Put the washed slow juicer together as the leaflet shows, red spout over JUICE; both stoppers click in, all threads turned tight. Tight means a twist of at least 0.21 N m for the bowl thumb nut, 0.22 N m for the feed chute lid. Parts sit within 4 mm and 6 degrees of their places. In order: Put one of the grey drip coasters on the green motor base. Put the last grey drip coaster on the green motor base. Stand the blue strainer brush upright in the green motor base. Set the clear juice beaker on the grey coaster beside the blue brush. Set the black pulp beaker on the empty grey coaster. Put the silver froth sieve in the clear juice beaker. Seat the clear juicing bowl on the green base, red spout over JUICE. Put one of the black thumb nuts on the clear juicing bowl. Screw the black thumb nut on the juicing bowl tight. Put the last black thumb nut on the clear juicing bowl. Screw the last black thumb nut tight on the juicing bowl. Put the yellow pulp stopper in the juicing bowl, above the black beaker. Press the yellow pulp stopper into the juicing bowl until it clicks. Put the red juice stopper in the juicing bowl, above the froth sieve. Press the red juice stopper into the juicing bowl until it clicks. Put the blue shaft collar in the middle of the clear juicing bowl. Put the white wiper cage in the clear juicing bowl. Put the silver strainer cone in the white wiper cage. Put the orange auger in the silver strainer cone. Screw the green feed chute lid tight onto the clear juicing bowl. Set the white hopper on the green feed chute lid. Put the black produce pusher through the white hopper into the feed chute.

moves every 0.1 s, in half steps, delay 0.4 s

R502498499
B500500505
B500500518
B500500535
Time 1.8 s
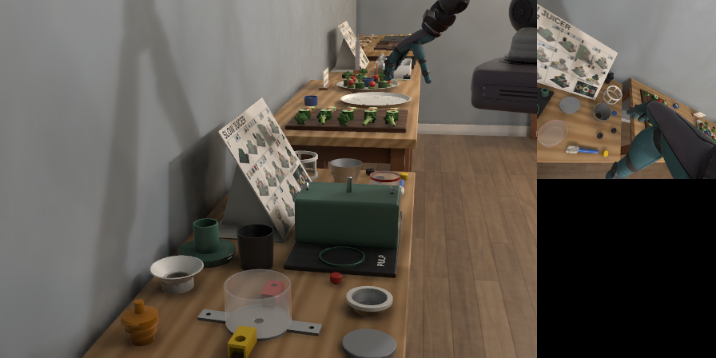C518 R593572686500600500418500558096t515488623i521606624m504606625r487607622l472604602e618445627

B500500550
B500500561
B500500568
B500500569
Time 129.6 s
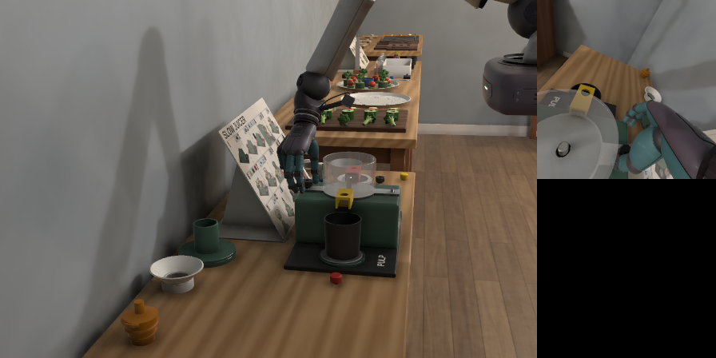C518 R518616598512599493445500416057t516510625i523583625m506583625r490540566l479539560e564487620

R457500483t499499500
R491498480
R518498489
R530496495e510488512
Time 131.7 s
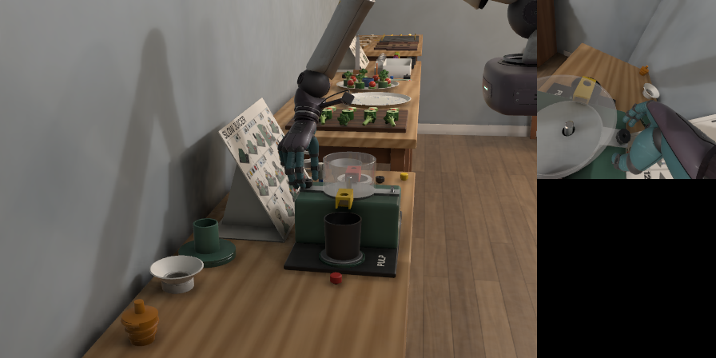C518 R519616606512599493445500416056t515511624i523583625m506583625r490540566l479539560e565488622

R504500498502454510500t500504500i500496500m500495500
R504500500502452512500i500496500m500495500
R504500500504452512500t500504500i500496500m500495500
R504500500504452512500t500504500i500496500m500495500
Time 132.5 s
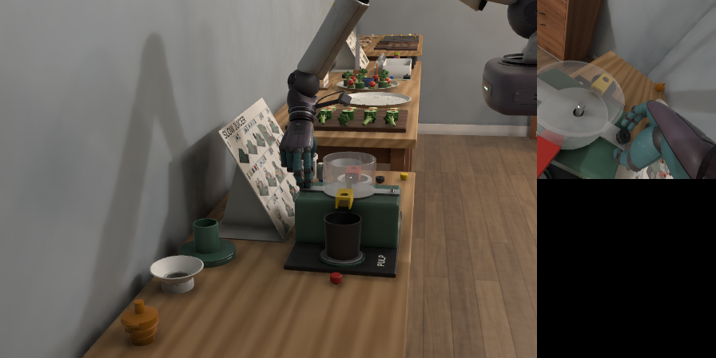C518 R518616606505600498478499402038t515520624i523573625m506572625r490540566l479539560e563490621

R502498500500496502500t500505500i500497501m501500500
R502498502500504500500t500505500i500496500m500501499
R502498502500536500500t500505500i500494500
R502498500500572500500t500502500i500496500e527472529
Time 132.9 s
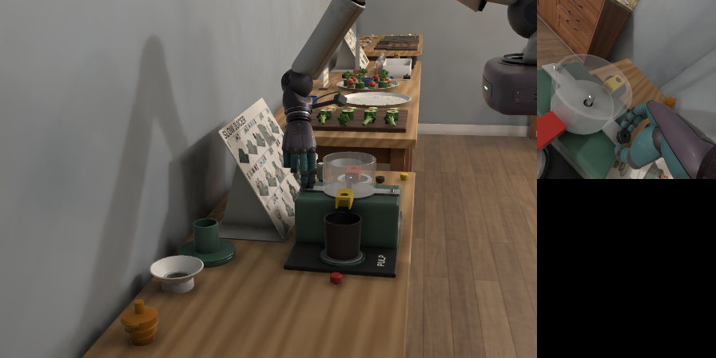C518 R518616606500600500500500400029t515524624i523569625m506567626r490540566l479539560e562492620

R502498500500602502500t501508498i500495499m500495499r500500499l500500499
R500498500500612502500t503517494i499491496m500490497r500500497l500500497
R500498502500604500500t504525490i498488495m500487495l501500497
R502498502500592500500t506527489i497486495r500500497e550488574
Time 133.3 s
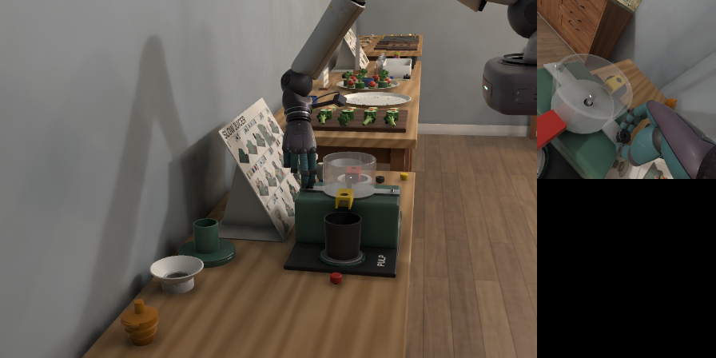C518 R518616605500600500497500400022t515529625i524565626m506567625r490540566l479539560e562491620

R502498502500580500500t507525491i497488496m499492497r500500497l501501497
R504496502500560500500t509527490i497487496m499491497r500500497e563524602
Rr500500497e544524573
R502498502500514498500t511526490m499490496r500500497l500500498
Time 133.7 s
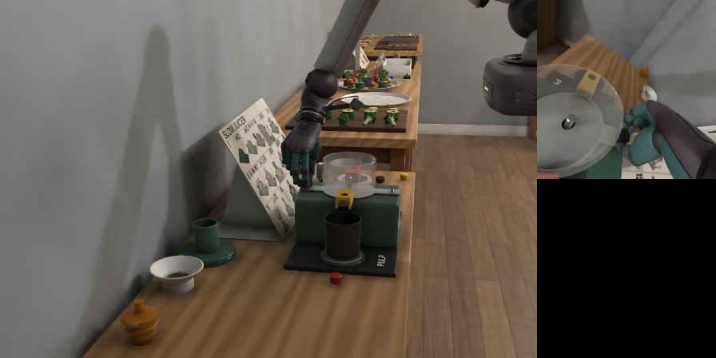C518 R518616605500600500439500421018t511531624i525563625m507563624r490540563l479539557e570485630

R502498502t512526490i497486495m499488495l500500498
hold
Rt514526490r499501498l500501498
hold
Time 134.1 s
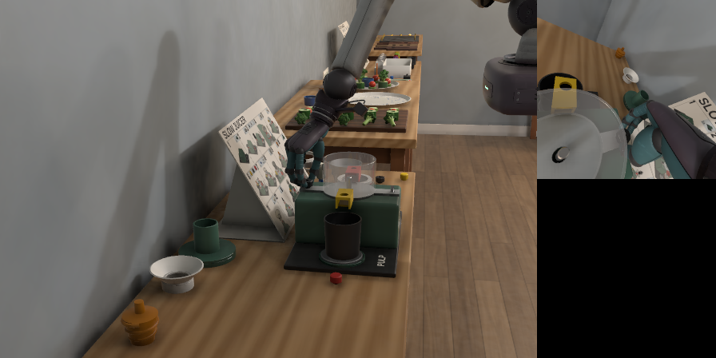C518 R519616605500600500418500443017t509532623i525563625m506564625r490540560l479540555e577487641

Rt510517494i497491497m500492497r500501499l500500499
Rt502504499i499498499m500498499r501499501l500499501
Rt499499500i500501500m500502500
Rt500497500i500503500m500503500
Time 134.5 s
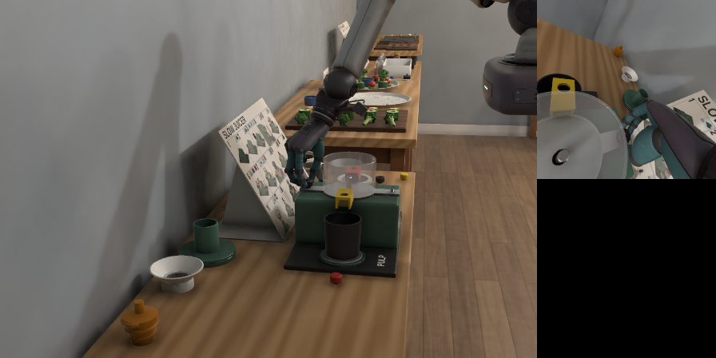C518 R519616605500600500417500444017t510532623i525563625m506564625r490540558l479540552e578487642

Rt501493500i500505500m500506500r500500501l500500501
Rt504492500i499505500m500506500r499500503l501499502
Rt504495501i499504500m500502501r499500503l501499505
Ri499501500r499501505
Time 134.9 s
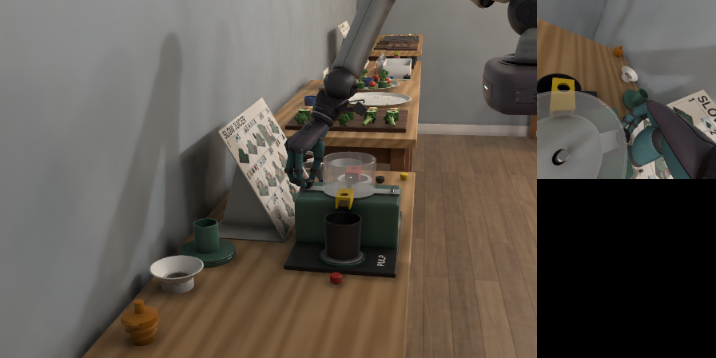C518 R519616605500600500417500444020t509530624i525565625m506566625r491539558l478540552e578487642

R500498498500496502500t502500500r500501504l500500503
R500498498500480502500t502501500r500501503l500500503
R500498498500462502500r500500502l500500502
R502500498500450500500r500500502
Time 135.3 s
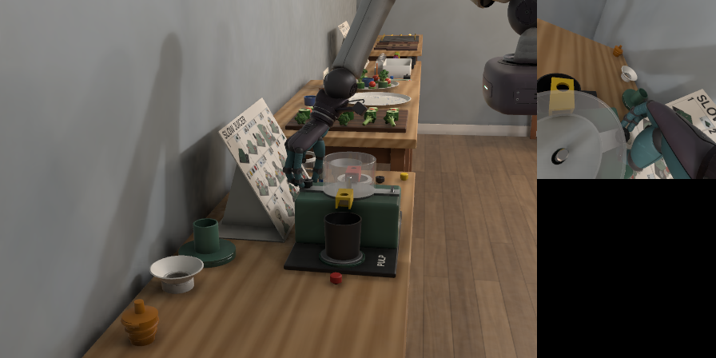C518 R519616606500600500417500444033t513523624i524571625m506571625r490539561l479539556e578487642

R504500498500442498500
R504498500500424498500
R506498500502404498500
R506498502502390498500
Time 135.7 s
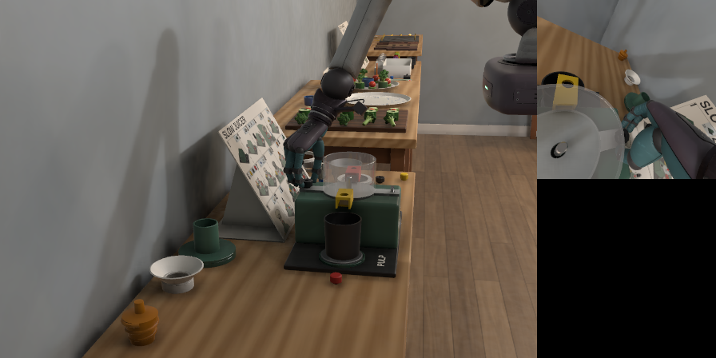C518 R518616606499600500424499435031t515524624i524570625m506570626r490540565l479539559e575486638

R506500502502388498500e456544451
R506500504500418498500
R504498504500454498500
R504498502
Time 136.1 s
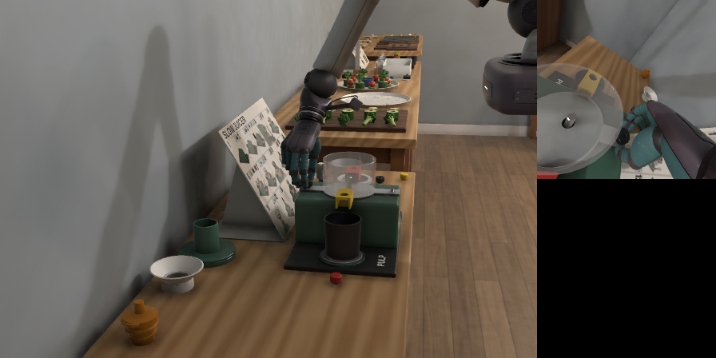C518 R518616605499600500459500409031t515524624i524570625m506570626r490540566l479539559e568486626

hold
hold
hold
hold
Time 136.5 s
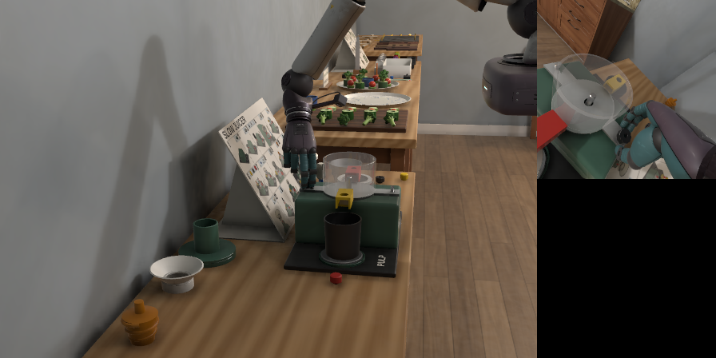C518 R518616606500600500501500400031t515524624i524570625m506570626r490540566l479539559e562491620

Rt500504500i500495500m500494500
hold
Rt500504500i500495500m500494500
Rt500504500i500495500m500499499
Rt500504500i500499500
Rt501509498i499495499m500494498r500500499l500500499
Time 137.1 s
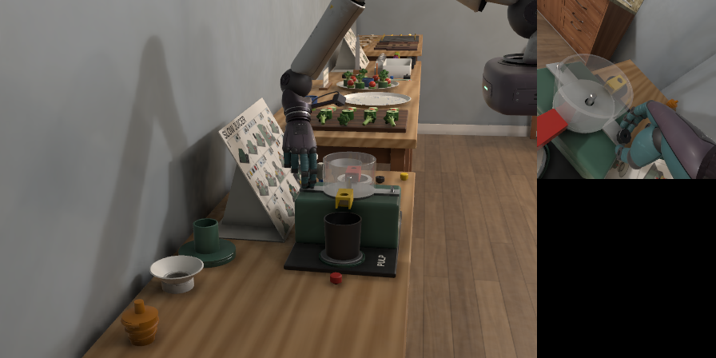C518 R519616606500600500502500400027t515526624i524568625m506567626r490540566l479539559e562492620

Rt501517495i498491497m500489496r500500497l500500497
Rt502518494i498490497m500488496l501500497
R502498500500506500500t502519494i498488497m500487496r500500497
R502498500500536500500i499489497r500500497l501501497
R502498500500572502500
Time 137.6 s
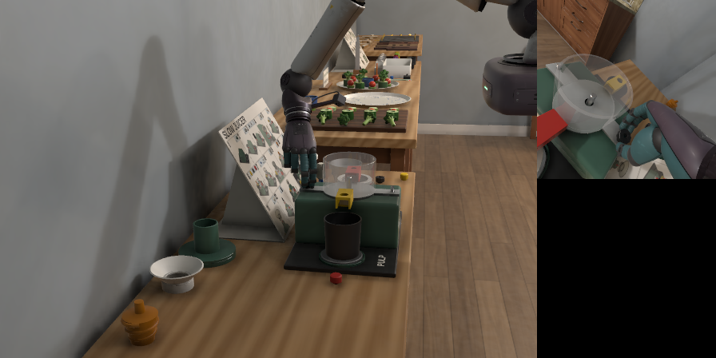C518 R519616606500600500502500400021t515529624i524565626m506566626r490540566l479539559e562492620

R500498502500600502500t502521493m499488495r500500497
R500498502500612502500t503524491i498489496m499486494r500500497l500500498e546464555
R498498504500606500500t506526490m498484493l500500498
R496498504500594500500t510527489i497490496m498483492r500501497
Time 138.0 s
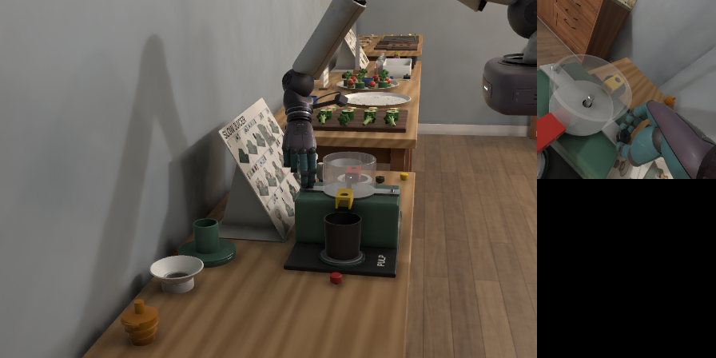C518 R519616605500600500492500400019t515529624i524563626m507564626r490540562l479539555e562491620

R496498506502582500500t512527490m498482492l500501499e565512602
R498498506502560500500t513527490l500501499
R500496506502536498500t514527490m500486494r499501499
hold
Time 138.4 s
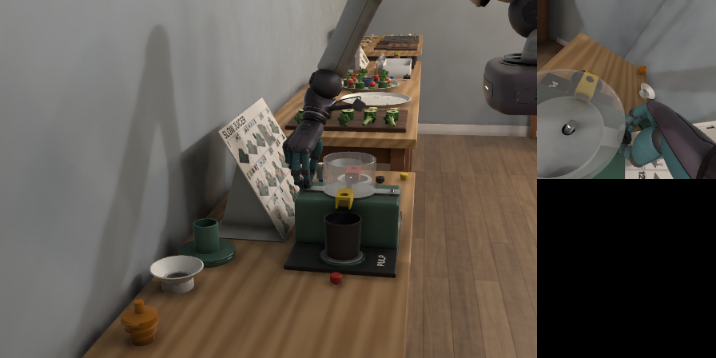C518 R519616605500600500440500420017t508530623i525560624m507565626r490540559l479540553e569485627

R500496506500508500500t516526490i497489496m500484493r499501499l500501499
hold
Rt518527490r500502499
R498498506
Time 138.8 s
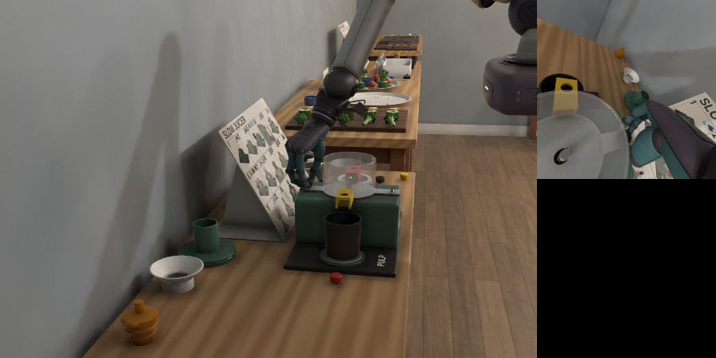C518 R519616605501600500418501442016t507532623i525561625m505564626r490541557l479541552e577487641

hold
Rt512517494i497492497m500489495
Rt503504499i499498499m500497499r500499500
Rt499498500i500502500m500501500
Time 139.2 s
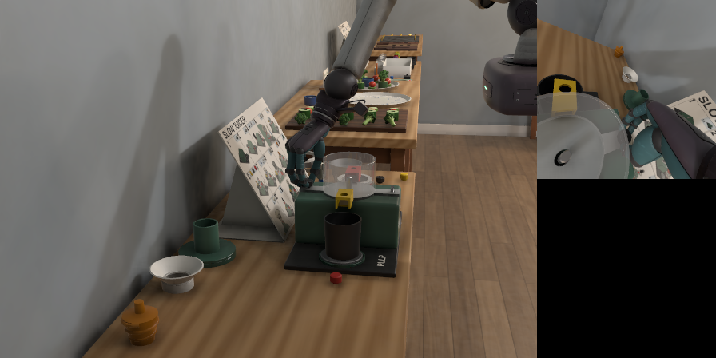C518 R519616605500600500417500444016t508532623i525561625m505564626r490543556l478542551e579488643

Rt500496500i500504500m500503500
Rt501493500i500507500m500506499r500500501l500500501
Rt504489501i500511500m501509499r500500503l500499504
Rt505492501i499510500m501506499r500499504l501497504
Rt505496501i498506501m501502500r500498507l500499504
Ri498501500r500500504
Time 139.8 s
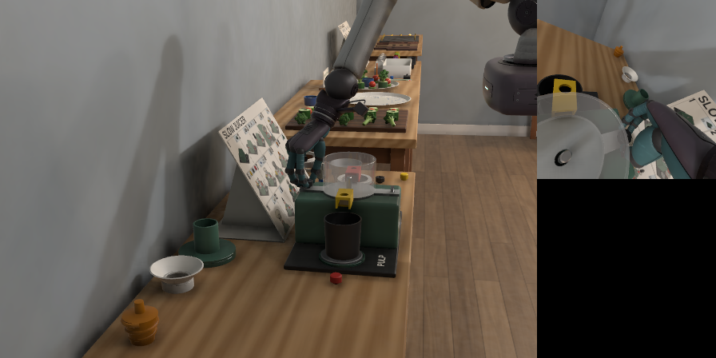C518 R519616605501600500417500444021t508530623i526563625m505567626r490542556l478542551e579488644

Ri499498500r500500504l500500502
R500494500500496500500t501500500r500500502
R500480500500486500500r500500502l501500502e483466457
R502458500500474500500r500500502
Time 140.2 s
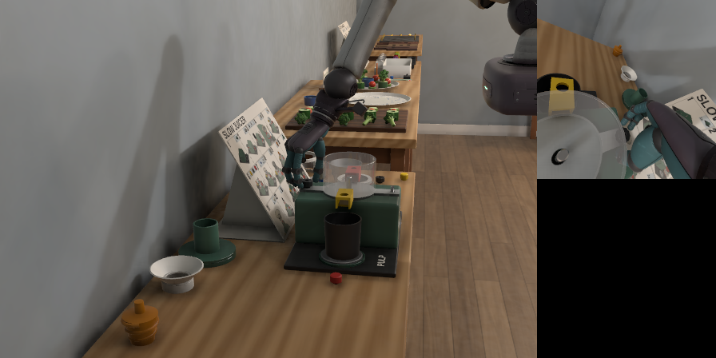C518 R519616606500600500417500445039t513520624i525575625m506574625r490541560l478539555e579488644

R506434502500470500500r500499501l500500502
R516424515r500499501
R533442547500500500500
R552468578500524500500
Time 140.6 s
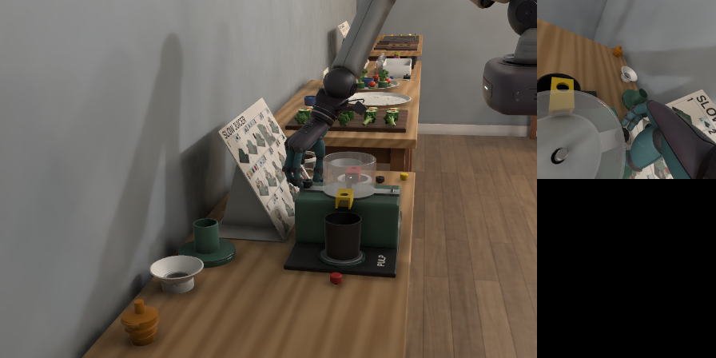C518 R518615606500600500418500443038t515520624i524573625m506574625r490541564l478540557e578487642

R563490602500540500500l501499501e572486570
R567500610500548500500e583496583
R570504612500550498500e589502585
R572506612500552498500e593506579
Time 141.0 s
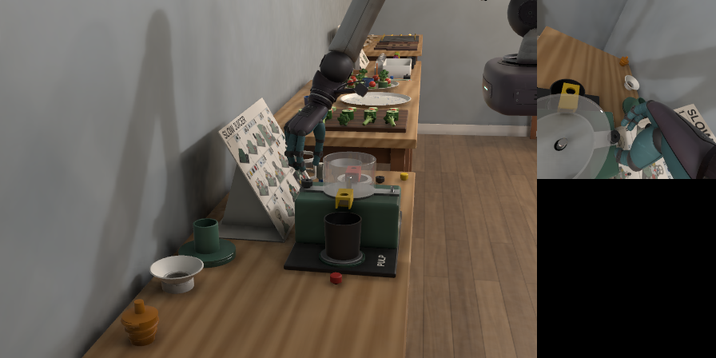C518 R520605608500600500425500433038t515520624i524573625m506574625r490540566l478540559e578475631

R572508612500552500500e586506565
R571510610500552500500e572502548
R571512610500550500500
R569516610500550500500
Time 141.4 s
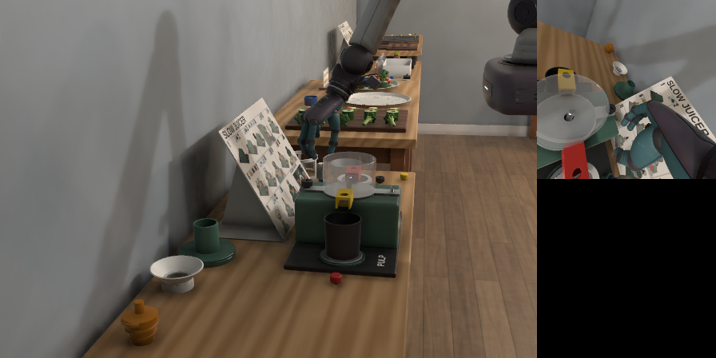C518 R530604625500600500412500453038t515520624i524573625m506574625r490540566l479539560e590473643

R570520612502550500500
R570524612502552500500
R570528612502552500500
R570532612500550500500
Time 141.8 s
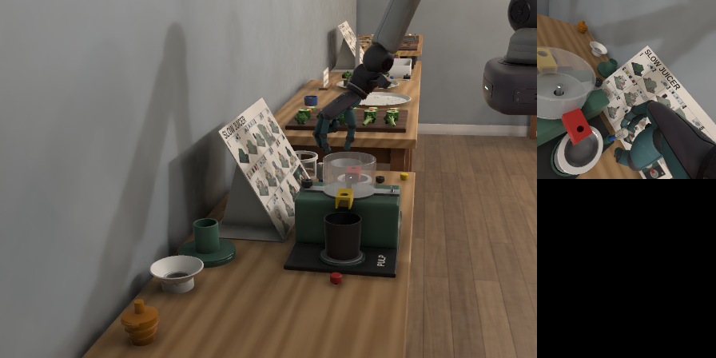C518 R541606643500600500402500480038t515520624i524573625m506574625r490540566l479539560e603474652

R569536610500550500500
R570540612500550500500
R569542610502552500500
R569546610502552500500
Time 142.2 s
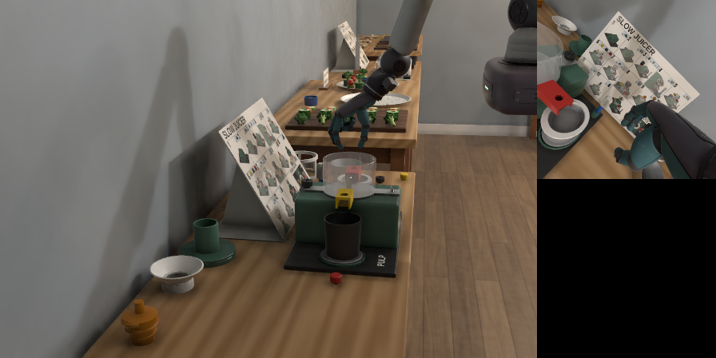C518 R552610660500600500400500508038t515520624i524573625m506574625r490540566l479539560e606475654

R569546610502550500500
R569550608502550500500
R567556606500548500500
R561566594500544500500
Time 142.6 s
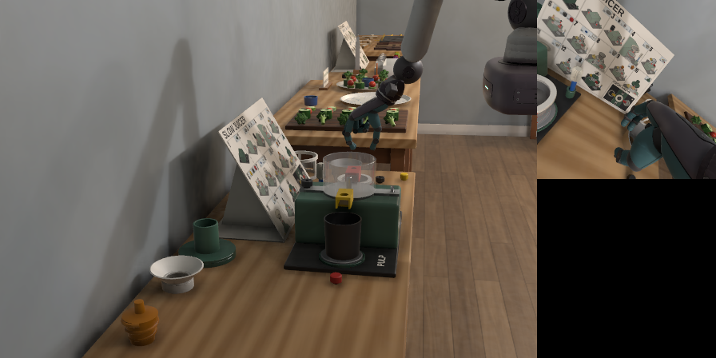C518 R563616678500600499407500535038t515520624i524573625m506574625r490540566l479539560e609480659

R544580567500532500500
R527580537502518498500
R512558514
R504530504
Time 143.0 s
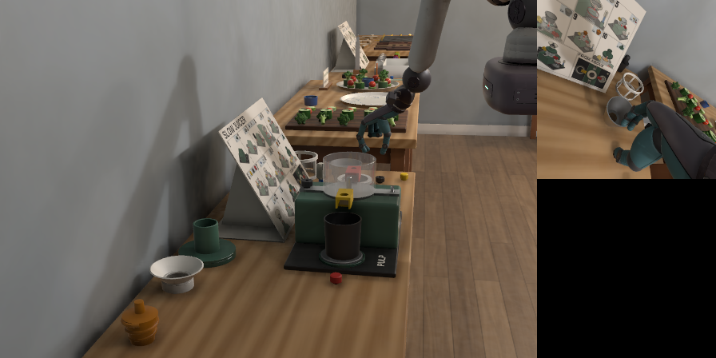C518 R573624696500600500420500560038t515520624i524573625m506574625r490540566l479539560e611488664

R502508500502502500500
hold
hold
R500516494
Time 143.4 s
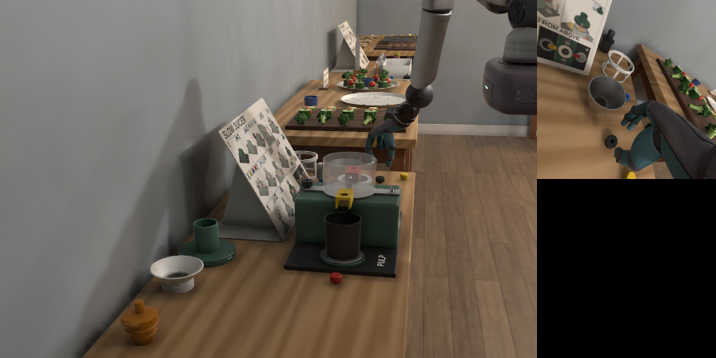C518 R579637705500600499429501571038t515520624i524573625m506574625r490540566l479539560e610500668

R498534490500500502500
R498546490
R500546494
R500538496
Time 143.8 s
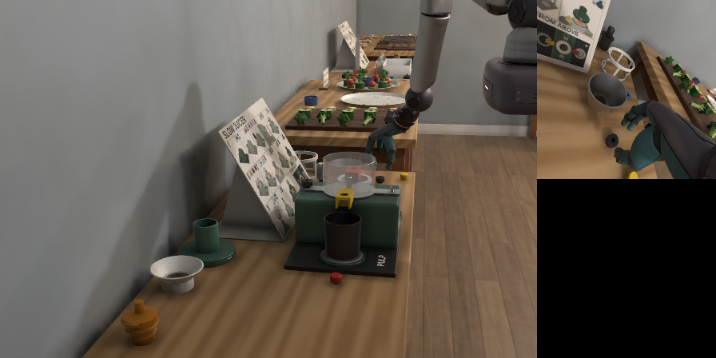C518 R579638705501600500430500571038t515520624i524573625m506574625r490540566l479539560e609501668

R502528498
R502516498
hold
hold
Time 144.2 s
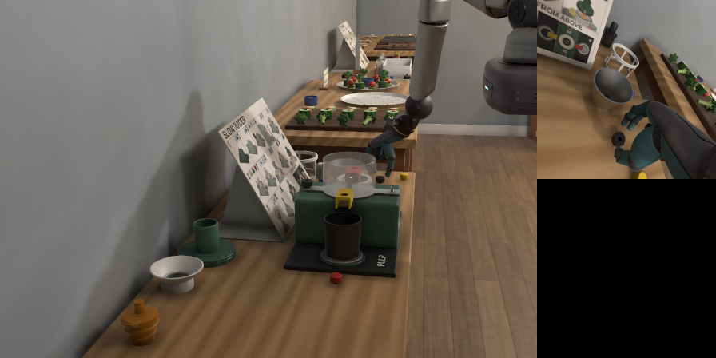C518 R579644704500600500430500571038t515520624i524573625m506574625r490540566l479539560e607507669

hold
hold
hold
R500498496
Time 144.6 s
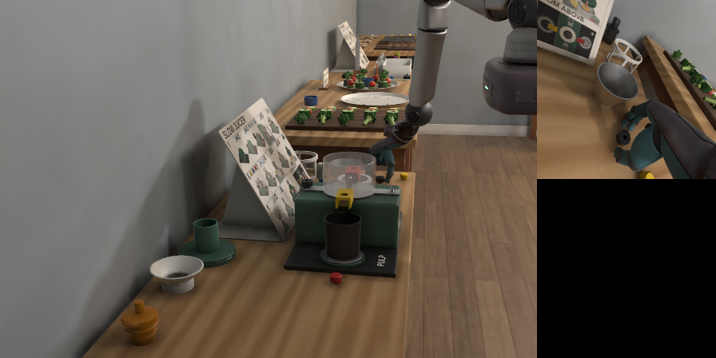C518 R579648704500600500430500571038t515520624i524573625m506574625r490540566l479539560e607510670

R500498494
hold
R502498496
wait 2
Rt500505500i500496500m500495500
hold
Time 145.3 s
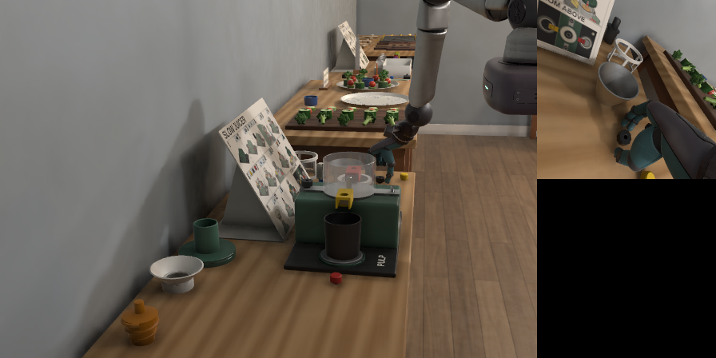C518 R579648704500600500430500571038t515520624i524573625m506574625r490540566l479539560e607510670

Ri500496500m500495500
Rt500504500i500496500m500495500
Rt500504500i500496500m500495500
Rt500504500i500496500m500495500
Rt500504500i500496500m500495500
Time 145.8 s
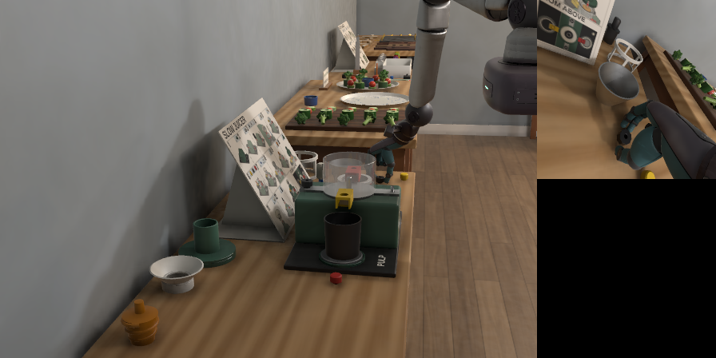C518 R579648704500600500430500571030t515524624i524570625m506569625r490540566l479539560e607510670

Rt500499500i500496501m500500499
Ri500496500
Ri500495500m500501499
Rt500503500i499498500
